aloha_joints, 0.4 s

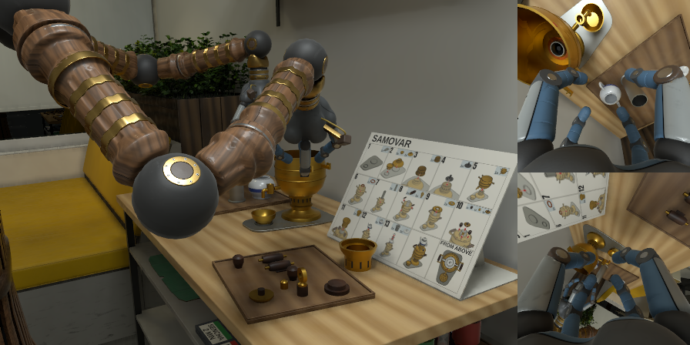R joints 76 51 -81 123 74 -79 -111, 628 -219 238, 32 55 -77, -86 50 0, 49, tips 0 -35 179, 35 0 179, 0 34 179, -34 0 179. L joints 38 73 -80 96 74 -101 60, 714 161 229, 0 0 -100, -100 -8 0, 96, tips 0 64 179, 53 0 179, 0 -52 179, -53 0 179. Torso joints 392. Base. Camera 38 -1150 451, 44 87 -22, 89 -46 -4
[0.664, 1.277, -1.404, 1.680, 1.289, -1.759, 1.049, 0.49, 0.000, 0.064, 0.179, 0.053, 0.000, 0.179, 0.000, -0.052, 0.179, -0.053, 0.000, 0.179, 1.324, 0.890, -1.415, 2.148, 1.286, -1.380, -1.938, 0.25, 0.000, -0.035, 0.179, 0.035, 0.000, 0.179, 0.000, 0.034, 0.179, -0.034, 0.000, 0.179, 0.392, 0.000, 0.000, 0.000]

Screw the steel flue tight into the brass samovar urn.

[0.763, 1.275, -1.431, 1.740, 1.301, -1.747, 1.563, 0.35, 0.000, 0.044, 0.179, 0.043, 0.000, 0.179, 0.000, -0.043, 0.179, -0.043, 0.000, 0.179, 1.323, 0.889, -1.416, 2.147, 1.285, -1.379, -1.938, 0.25, 0.000, -0.035, 0.179, 0.034, 0.000, 0.179, 0.000, 0.035, 0.179, -0.035, 0.000, 0.179, 0.393, 0.000, 0.000, 0.000]
